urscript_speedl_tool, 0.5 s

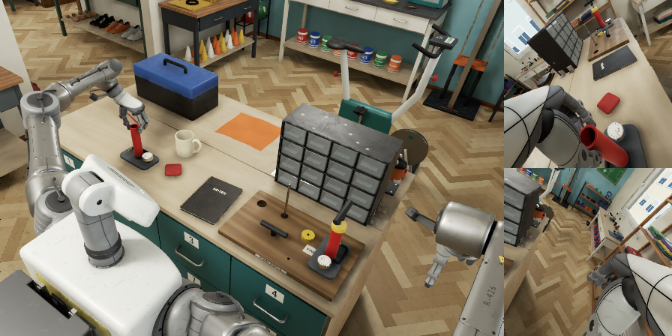R 455 663 495, -1 100 0, 81 1 59, 104, tips 9 -10 133, 25 112 135, 7 113 135, -11 113 131. L -420 869 1267, 0 100 1, -98 0 18, 31, tips 14 -25 134, 26 -74 136, 6 -71 135, -11 -47 60. Base. Camera 1026, 4 64 77, 100 -6 0

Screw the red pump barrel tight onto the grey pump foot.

speedl(in_tool([0.000, 0.000, 0.000, 0.00, 0.00, 0.00]), a=5) # right
rq_move(0) # right
set_thumb([0.000, 0.000, 0.000]) # right
set_index([0.000, 0.000, 0.000]) # right
set_middle([0.000, 0.000, 0.000]) # right
set_ring([0.000, 0.000, 0.000]) # right
speedl(in_tool([0.000, 0.000, 0.000, 0.00, 0.00, 0.00]), a=5) # left
rq_move(159) # left
set_thumb([-0.001, 0.010, 0.000]) # left
set_index([0.000, -0.008, 0.000]) # left
set_middle([-0.001, -0.010, 0.000]) # left
set_ring([0.000, 0.000, 0.000]) # left
set_base([0.000, 0.000, 0.000])
